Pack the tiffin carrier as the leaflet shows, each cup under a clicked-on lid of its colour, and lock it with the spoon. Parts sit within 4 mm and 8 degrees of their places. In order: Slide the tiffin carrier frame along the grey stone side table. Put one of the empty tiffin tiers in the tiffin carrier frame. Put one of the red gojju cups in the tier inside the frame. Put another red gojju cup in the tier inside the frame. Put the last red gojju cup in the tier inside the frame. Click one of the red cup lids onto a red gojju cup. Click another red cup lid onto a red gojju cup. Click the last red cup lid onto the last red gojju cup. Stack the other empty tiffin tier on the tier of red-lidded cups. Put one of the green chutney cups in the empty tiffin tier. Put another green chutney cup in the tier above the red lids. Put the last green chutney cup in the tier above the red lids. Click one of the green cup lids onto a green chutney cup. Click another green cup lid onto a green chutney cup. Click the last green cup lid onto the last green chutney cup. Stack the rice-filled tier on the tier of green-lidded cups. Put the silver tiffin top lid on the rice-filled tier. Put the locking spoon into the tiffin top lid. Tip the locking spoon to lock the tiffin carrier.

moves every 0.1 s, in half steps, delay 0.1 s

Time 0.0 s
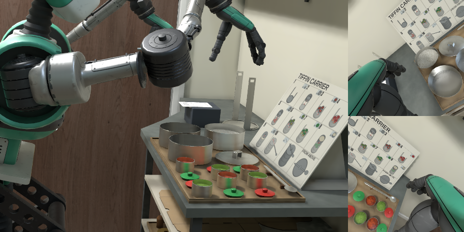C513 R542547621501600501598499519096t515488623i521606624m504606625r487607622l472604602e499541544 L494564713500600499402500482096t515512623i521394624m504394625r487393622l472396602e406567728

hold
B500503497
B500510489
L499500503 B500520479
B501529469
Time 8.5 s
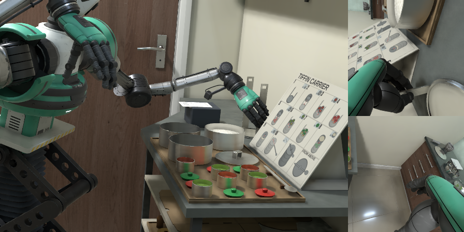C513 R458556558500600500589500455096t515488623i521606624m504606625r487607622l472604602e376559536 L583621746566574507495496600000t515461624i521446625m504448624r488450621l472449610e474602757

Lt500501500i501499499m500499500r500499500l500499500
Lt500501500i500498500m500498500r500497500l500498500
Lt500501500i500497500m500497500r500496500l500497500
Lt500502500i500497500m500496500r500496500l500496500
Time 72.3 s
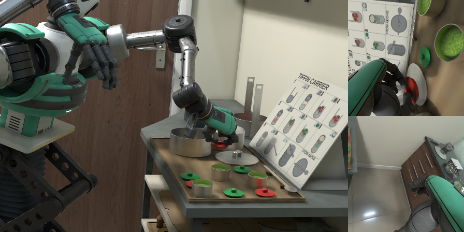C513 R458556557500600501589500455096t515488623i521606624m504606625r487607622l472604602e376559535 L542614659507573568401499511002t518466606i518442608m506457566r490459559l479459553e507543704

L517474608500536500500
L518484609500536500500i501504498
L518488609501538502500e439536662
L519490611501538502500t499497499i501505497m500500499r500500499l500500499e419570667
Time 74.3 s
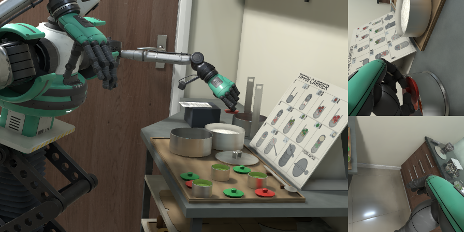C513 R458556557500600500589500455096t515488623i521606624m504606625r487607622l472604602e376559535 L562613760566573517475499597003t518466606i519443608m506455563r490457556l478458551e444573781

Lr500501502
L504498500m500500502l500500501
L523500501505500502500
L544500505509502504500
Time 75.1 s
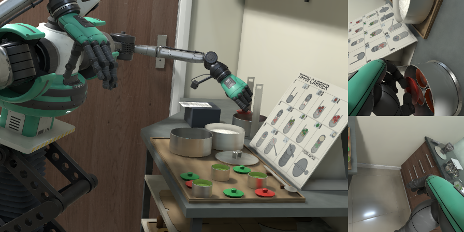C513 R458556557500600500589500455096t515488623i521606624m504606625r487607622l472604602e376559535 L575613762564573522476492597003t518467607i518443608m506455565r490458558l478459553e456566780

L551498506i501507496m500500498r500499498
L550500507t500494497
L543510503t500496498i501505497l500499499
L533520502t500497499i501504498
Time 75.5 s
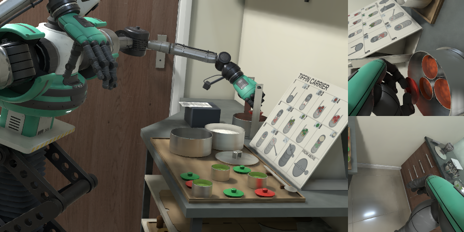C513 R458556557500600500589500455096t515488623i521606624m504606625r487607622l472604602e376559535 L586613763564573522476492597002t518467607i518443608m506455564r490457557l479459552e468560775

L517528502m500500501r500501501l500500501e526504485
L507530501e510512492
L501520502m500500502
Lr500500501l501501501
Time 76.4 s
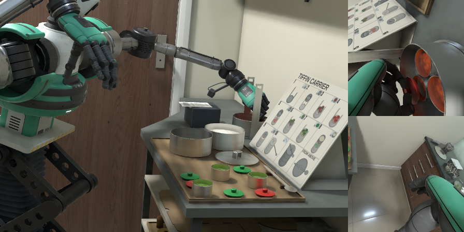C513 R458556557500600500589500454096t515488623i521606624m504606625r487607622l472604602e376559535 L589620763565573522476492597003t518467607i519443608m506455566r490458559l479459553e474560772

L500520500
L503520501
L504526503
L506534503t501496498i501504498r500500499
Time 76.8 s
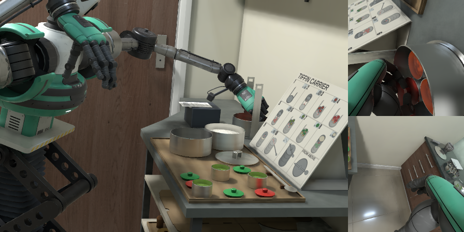C513 R458556557500600500589500455096t515488623i521606624m504606625r487607622l472604602e376559535 L589623763565572523476491597003t517467607i519443607m506455566r490458559l479459553e475561771

L509536504t501495498i501505498m500500499l500499499
L506536506t501494497m500500498r500499498
L505534504t501493497i501506499l500499498
L502524503m500500498
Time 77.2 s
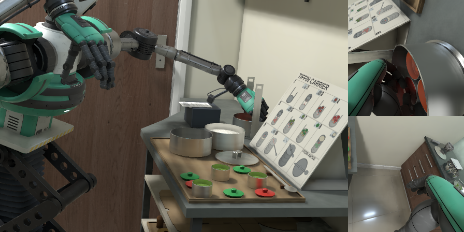C513 R457556557501600501589500455096t515488623i521606624m504606625r487607622l472604602e376559535 L590624763566572522476492597003t517467606i519443606m506455565r490458558l478459552e476562770

L499514503504500503500
L498504501t501493497i501507498r499500499
L498494501
L498486501
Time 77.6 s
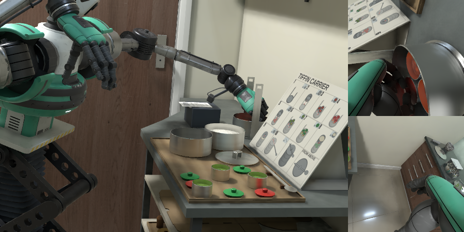C513 R458557557500600500589500454096t515488623i521606624m504606625r487607622l472604602e376559535 L589624763565572523476491597002t517466606i519443607m506455563r490457556l478458551e475562771

L500482500t501494497i501506497
L497486499t501497499i501504498
Lm500500501r500500501l500500501
L500498500m500500502
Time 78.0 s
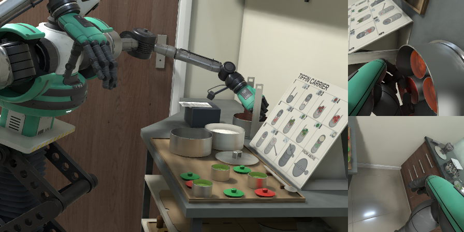C513 R458556557500600500589500454096t515488623i521606624m504606625r487607622l472604602e376559535 L589622763565572523476491597002t517466606i518443608m506455563r489457556l478458551e474561772

Lr500501502l501501502
Lm500500502
hold
L499504498
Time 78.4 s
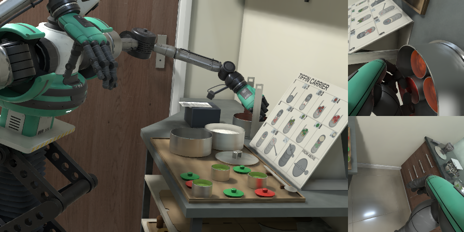C513 R458556557500600500589500455096t515488623i521606624m504606625r487607622l472604602e376559535 L589621763565572523476490597002t518466607i519443608m506455565r490458558l479459553e474561772

L499512498
L500514500
L500510500t500498499i501503498
Lt500499500i500501500
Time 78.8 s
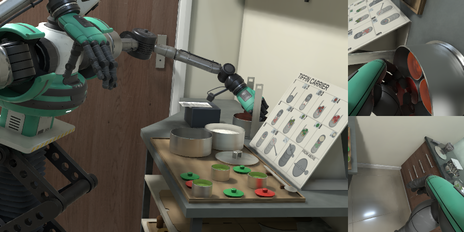C513 R458556557500600500589500455096t515488623i521606624m504606625r487607622l472604602e376559535 L589623763565572523476491597002t518466606i519443608m506455566r490458558l479459553e474561772

L498500501t501501500i500499500
Lt501502500
Lt501503500i500498499
Lt500503501i500497500
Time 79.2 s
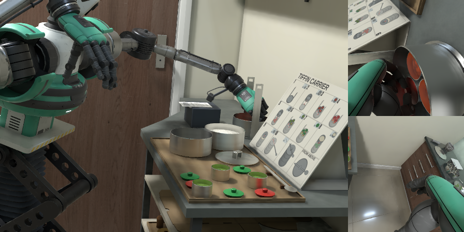C513 R458556557500600500589500454096t515488623i521606624m504606625r487607622l472604602e376559535 L589624763565572523476490597004t518468606i519442608m506455566r490458558l479459553e474561772

L500498500t500505501i499493500m500500501r500500501l500500501
Lt500503500i499493500m500501505r500502503l500502503
Lm500500506r501503504l501502503
L501496497i498495500m500500506l501502503
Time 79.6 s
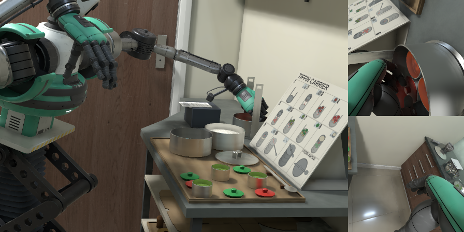C513 R458556558500600500589500455096t515488623i521606624m504606625r487607622l472604602e376559535 L589624764565572523476490597011t518472607i518436608m506456569r490459560l478461555e474561772

L503476496t499501500i498494500m500500504r500500502l501500502
L500454496r500500502l500500502
L477450497i500499500
L452458497i500502500r500500502l500500502
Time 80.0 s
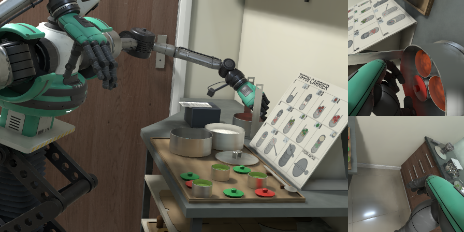C513 R458556557500600500589500454096t515488623i521606624m504606625r487607622l472604602e376559535 L589617763565572523476490597015t517473607i517430608m506456574r490461564l479461558e473561773

L424472495i500503500
L403486490r500499501
L399490479497498504500i500501500r500499501
L408486462496496505500m500500501
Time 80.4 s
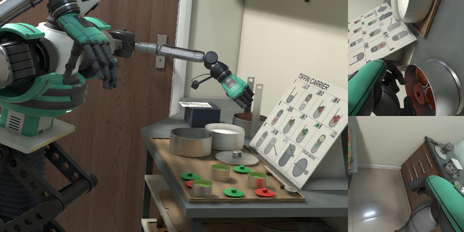C513 R458556557500600500589500455096t515488623i521606624m504606625r487607622l472604602e376559535 L571612761565572524476491597014t517473607i517433608m506456574r490460565l479461559e456564780

L433484434493494508500
L458484409491490512500e486498503
L472488397490488515500e509496500
L475494395490486515500e521494497
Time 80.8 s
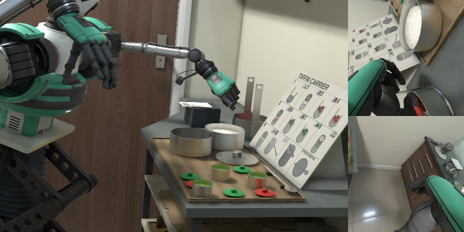C513 R458556557500600500589500454096t515488623i521606624m504606625r487607622l472604602e376559535 L558609745559577523470494595013t517473607i517433608m506456574r490460566l479461559e444565782

L475498395488486516500e530492497
L475502395487486514500
L477504394487486514500
L477502394487486514500
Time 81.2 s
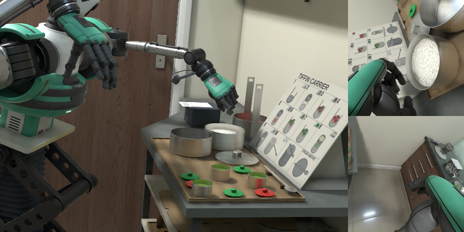C513 R458556557500600500589500454096t515488623i521606624m504606625r487607622l472604602e376559535 L552609723548585522461498592013t517473607i517433608m506456574r490460566l479461559e450564781

L475502395488484516500
L475502395488484516500
L475504395487486514500
L475504395487486514500
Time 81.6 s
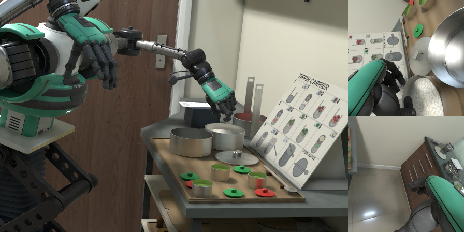C513 R458556557500600500589500454096t515488623i521606624m504606625r487607622l472604602e376559535 L546610699536591520451500587013t517473607i517433608m506456574r490460566l479461559e463561777

L475502395487486514500e575486458
L476502396489486513500e576482451
L476502396489486513500e574484445
L475504395487484514500e574488436
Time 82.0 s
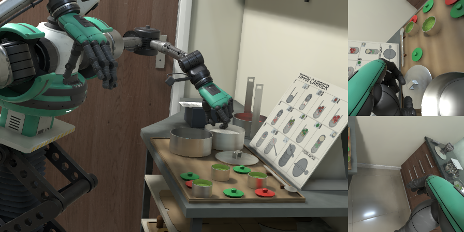C513 R458556557500600500589500455096t515488623i521606624m504606625r487607622l472604602e376559535 L540611677524596515442502581013t517473607i517433608m506456574r490460566l479461559e479558769

L476504396487484514500e570490429
L476504396487486514500
L476502396487486514500
L476504396487486514500
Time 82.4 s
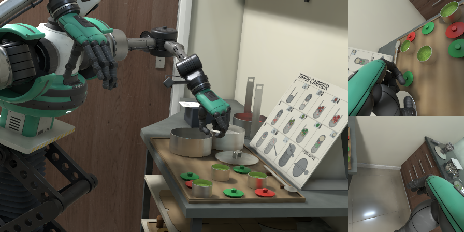C513 R458556557500600500589500454096t515488623i521606624m504606625r487607622l472604602e376559535 L535612654512599509433502574013t517473607i517433608m506456574r490460566l479461559e494556754

L476508396489486513500e547502416
L475514397489486513500e541504413
L476522399487486514500e533512411
L478532403486486512500e525522417
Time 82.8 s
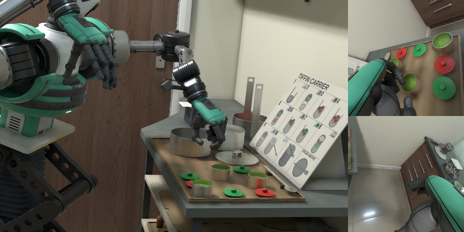C513 R458556557500600500589500454096t515488623i521606624m504606625r487607622l472604602e377559535 L529615631501600501425500566013t517473607i517433608m506456574r490460566l479461559e505557735

L479540413488488511500
L481544426491490509500
L488538445492492507500
L492530461494494506500
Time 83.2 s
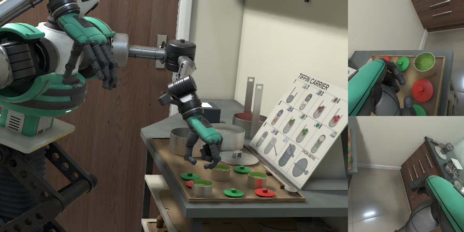C513 R458557557500600500589500454096t515488623i521606624m504606625r487607622l472604602e376559535 L524623613492600494420497560013t517473607i517433608m506456574r490460566l479461559e509563718

L496516481497496502500
hold
L498500501
hold
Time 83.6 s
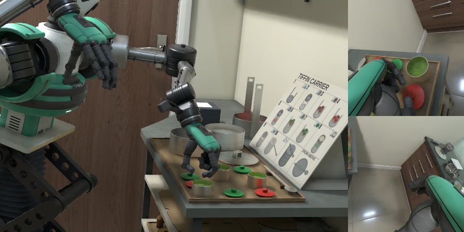C513 R458556557500600500589500455096t515488623i521606624m504606625r487607622l472604602e376559535 L523626609491599491418497558013t517473607i517433608m506456574r490460566l479461559e509566713

L500500500
hold
L498504501
L496514505
L496522505
L497522502
